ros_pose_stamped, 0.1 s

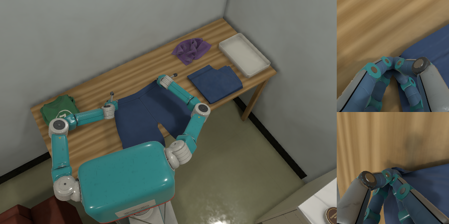R 668 -378 820, 65 -1 -76, -64 54 -55, 0, tips 0 -6 124, 1 0 126, 0 7 128, -10 0 126. L 595 -26 823, 68 -18 -71, 16 -91 39, 0, tips 0 6 122, 4 0 125, 0 -6 125, -10 0 119. Base. Camera -359 -82 2351, 45 -15 -88, -32 -95 0
right_pose: {position: {x: 0.6679, y: -0.3780, z: 0.8196}, orientation: {x: -0.450, y: 0.824, z: -0.169, w: 0.300}}
right_gripper: {position: 0.0000}
right_thumb: {thumb_x: 0.0000, thumb_y: -0.0055, thumb_z: 0.1239}
right_index: {index_x: 0.0011, index_y: 0.0000, index_z: 0.1259}
right_middle: {middle_x: 0.0000, middle_y: 0.0065, middle_z: 0.1280}
right_ring: {ring_x: -0.0101, ring_y: 0.0000, ring_z: 0.1263}
left_pose: {position: {x: 0.5949, y: -0.0263, z: 0.8231}, orientation: {x: 0.912, y: 0.150, z: 0.347, w: 0.156}}
left_gripper: {position: 0.0000}
left_thumb: {thumb_x: 0.0000, thumb_y: 0.0056, thumb_z: 0.1220}
left_index: {index_x: 0.0035, index_y: 0.0000, index_z: 0.1247}
left_middle: {middle_x: 0.0000, middle_y: -0.0058, middle_z: 0.1252}
left_ring: {ring_x: -0.0101, ring_y: 0.0000, ring_z: 0.1192}
base: {forward: 0.0000, left: 0.0000, turn_left: 0.000}

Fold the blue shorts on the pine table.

right_pose: {position: {x: 0.6878, y: -0.3734, z: 0.8192}, orientation: {x: -0.444, y: 0.816, z: -0.191, w: 0.317}}
right_thumb: {thumb_x: 0.0000, thumb_y: 0.0287, thumb_z: 0.0918}
right_index: {index_x: -0.0477, index_y: 0.0000, index_z: 0.0682}
right_middle: {middle_x: 0.0000, middle_y: -0.0475, middle_z: 0.0669}
right_ring: {ring_x: 0.0366, ring_y: 0.0000, ring_z: 0.0706}
left_pose: {position: {x: 0.6157, y: -0.0215, z: 0.8218}, orientation: {x: 0.904, y: 0.147, z: 0.367, w: 0.162}}
left_thumb: {thumb_x: 0.0000, thumb_y: -0.0247, thumb_z: 0.0943}
left_index: {index_x: -0.0403, index_y: 0.0000, index_z: 0.0714}
left_middle: {middle_x: 0.0000, middle_y: 0.0375, middle_z: 0.0714}
left_ring: {ring_x: 0.0252, ring_y: 0.0000, ring_z: 0.0847}
base: {forward: 0.0003, left: 0.0000, turn_left: 0.000}
